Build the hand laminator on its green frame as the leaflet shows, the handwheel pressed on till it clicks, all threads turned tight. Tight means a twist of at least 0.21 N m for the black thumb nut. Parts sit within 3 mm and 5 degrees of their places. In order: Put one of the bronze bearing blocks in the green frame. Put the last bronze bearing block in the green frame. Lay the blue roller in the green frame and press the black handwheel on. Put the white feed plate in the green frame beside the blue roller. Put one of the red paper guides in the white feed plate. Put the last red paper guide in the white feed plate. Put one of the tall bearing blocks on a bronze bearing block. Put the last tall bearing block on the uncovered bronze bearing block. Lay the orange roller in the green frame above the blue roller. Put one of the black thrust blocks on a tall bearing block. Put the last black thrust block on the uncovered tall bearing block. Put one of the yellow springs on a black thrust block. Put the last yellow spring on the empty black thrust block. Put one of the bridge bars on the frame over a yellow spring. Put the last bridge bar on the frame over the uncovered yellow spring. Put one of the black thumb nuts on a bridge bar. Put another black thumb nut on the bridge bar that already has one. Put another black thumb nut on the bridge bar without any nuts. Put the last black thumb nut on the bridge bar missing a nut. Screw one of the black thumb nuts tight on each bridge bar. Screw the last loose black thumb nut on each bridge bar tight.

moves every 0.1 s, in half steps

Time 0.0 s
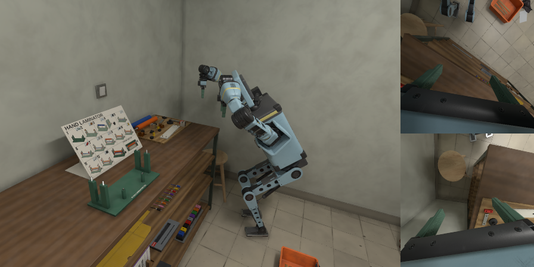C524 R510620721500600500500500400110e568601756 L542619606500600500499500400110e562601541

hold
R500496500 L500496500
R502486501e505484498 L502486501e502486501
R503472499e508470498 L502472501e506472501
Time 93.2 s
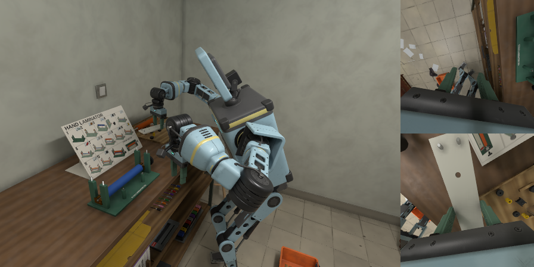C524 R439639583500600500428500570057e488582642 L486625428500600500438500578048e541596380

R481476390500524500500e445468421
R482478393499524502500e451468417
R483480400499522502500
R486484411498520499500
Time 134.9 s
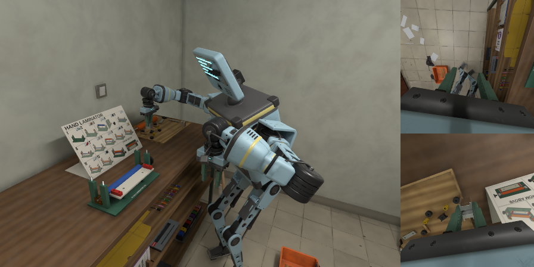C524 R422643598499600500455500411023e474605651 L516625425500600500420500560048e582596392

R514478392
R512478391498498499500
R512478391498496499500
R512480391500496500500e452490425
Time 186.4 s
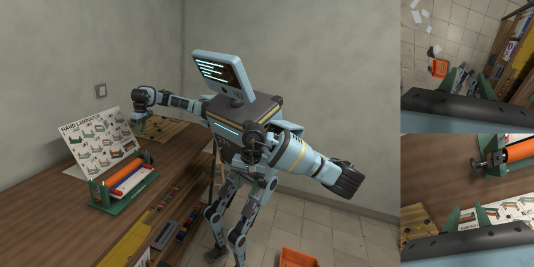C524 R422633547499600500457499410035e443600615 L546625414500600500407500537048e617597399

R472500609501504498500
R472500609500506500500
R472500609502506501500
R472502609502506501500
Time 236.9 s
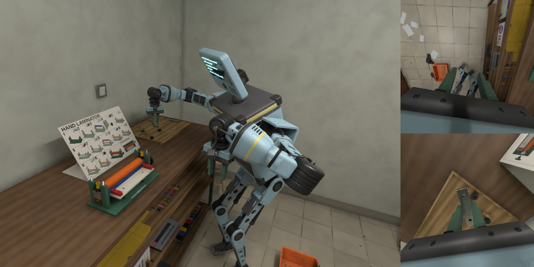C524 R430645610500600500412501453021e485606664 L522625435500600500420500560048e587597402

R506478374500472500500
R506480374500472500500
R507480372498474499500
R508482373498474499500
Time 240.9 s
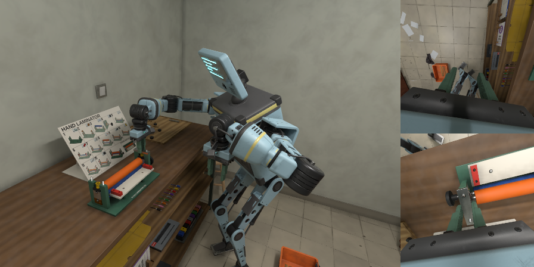C524 R430643512500600501462501407021e458599582 L522625435500600500420500560048e587597402

R500500500500500500510
R500500500500500500508
hold
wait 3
R500486500
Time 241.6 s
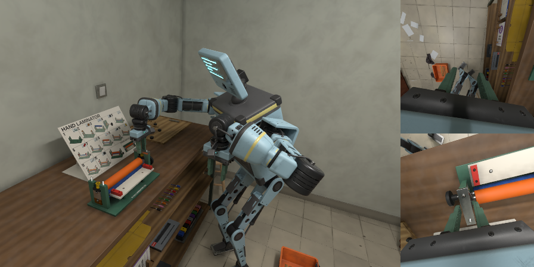C524 R430643512500600501462501408029e458599582 L522625435500600500420500560048e587597402

R500470504500502500511
R494456524500512500500
R488456553500524500500
R478474588500538500500
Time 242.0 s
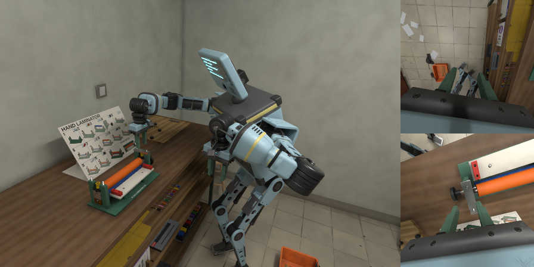C524 R429635517500600501454501411040e457596587 L522625435500600500420500560048e587597402

R473494615500550500500
R472506626500556500500
R474508626500556500500
R478508627500556500500
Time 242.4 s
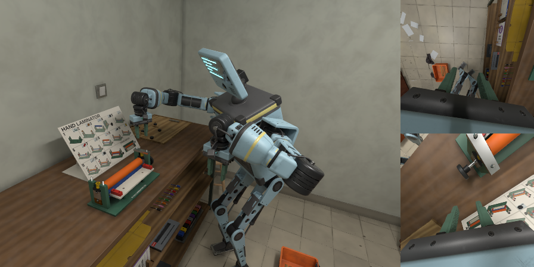C524 R424635543499600500423500436040e456597610 L522625435500600500420500560048e587597402

R481510626501558498500
R485512628501558498500
R486514629500558500500
R491514629500558500500e541506601
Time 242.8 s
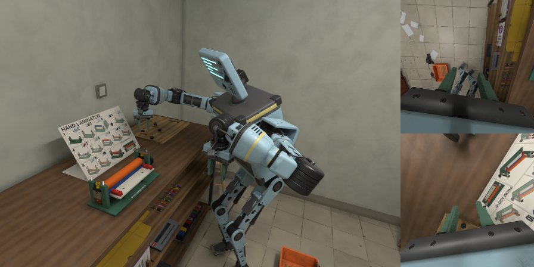C524 R421638570500600500403500474040e462600633 L522625435500600500420500560048e587597402

R495516629500558500500e547506595
R500516629500558500500e551508588
R502516628500558500500e554508581
R505518627501558498500
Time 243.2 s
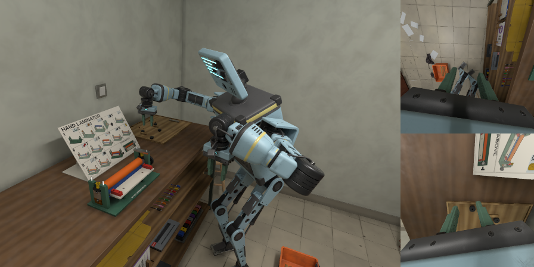C524 R421642598500600500402500518040e474602653 L522625435500600500420500560048e587597402

R510518627500560500500
R514520627500560500500
R518518625500558500500
R522520625501558498500
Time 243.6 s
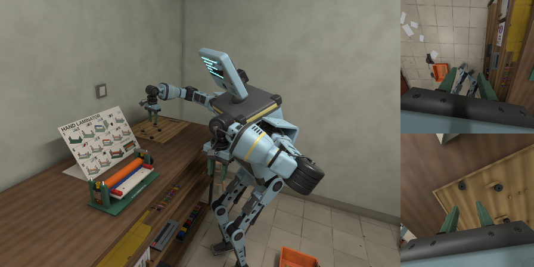C524 R424646626500600499419500559040e488604667 L522625435500600500420500560048e587597402

R524520626502558501500
R527522625502558501500
R532522623500558500500
R537522623500556500500e565502535
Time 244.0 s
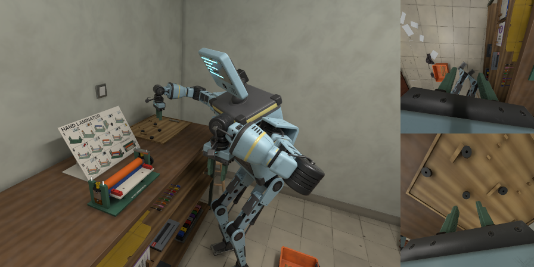C524 R431651652500600500452500588040e504604677 L522625435500600500420500560048e587597402

R538522620500556500500e564506529
R543522620500556500500e562506524
R546522617502556501500
R547524616502556501500
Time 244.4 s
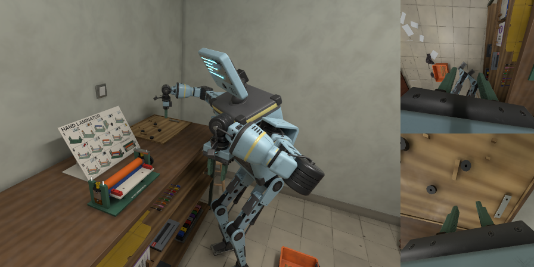C524 R440655678499600500493500600040e517605682 L522625435500600500420500560048e587597402

R547524613500554500500
R542520599500546500500
R537516580500538500500
R528512558501528498500e514508503
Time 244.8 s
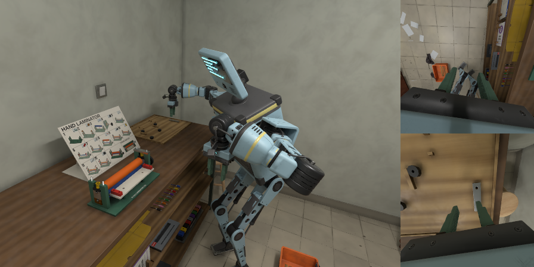C524 R450660699499600499528501596040e525604683 L522625435500600500420500560048e587597402

R516508538503518499500e506506501
R506502519502508501500e502502501
R503500506
R500498500500500500500
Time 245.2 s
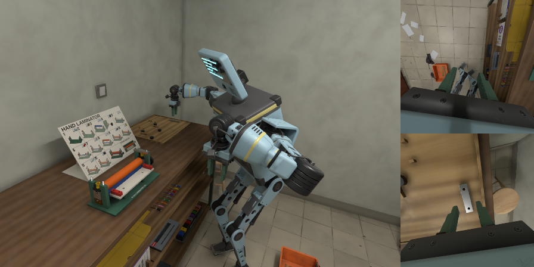C524 R452661705500600500536500593040e527605684 L522625435500600500420500560048e587597402

hold
R498502499500500500494
R499512497
R499524497
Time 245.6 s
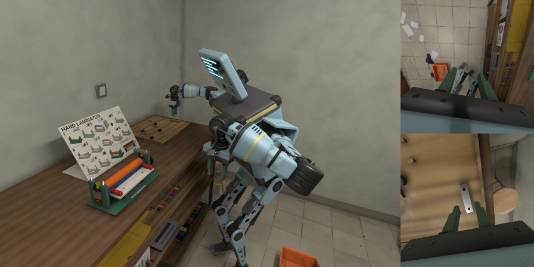C524 R452662704500600500536500593034e526605684 L522625435500600500420500560048e587597402

R501536498
R501544498
R501542498
R500534500
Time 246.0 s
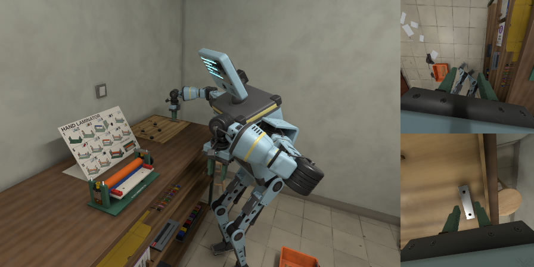C524 R452670704500600500536500593034e526605683 L522625435500600500420500560048e587597402

R500524500
R500518500
R500510500
R500504500
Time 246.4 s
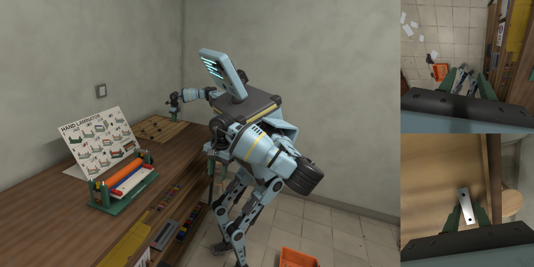C524 R452675704500600500536500593034e525605683 L522625435500600500420500560048e587597402

hold
hold
R500500500501500498466
hold
R498500499500500500500
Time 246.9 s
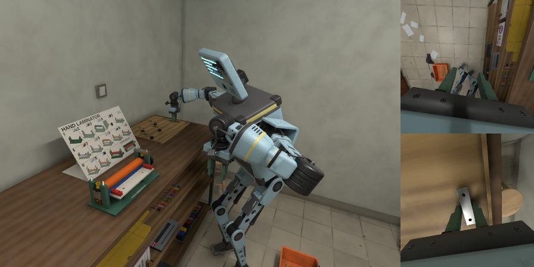C524 R452675704500600500536500593022e525605683 L522625435500600500420500560048e587597402

hold
hold
R500500500
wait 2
R500484500
R499464497e511502501
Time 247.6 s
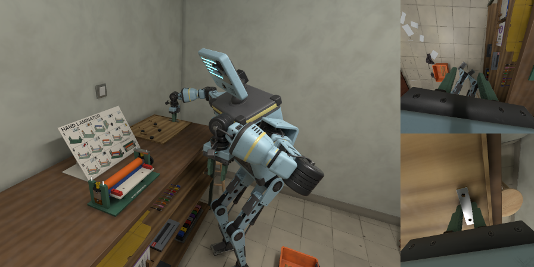C524 R452674704500600500536500593021e525605683 L522625435500600500420500560048e587597402

R499446481e512504502
R493438458500502500500
R488446424
R484458394500502500500
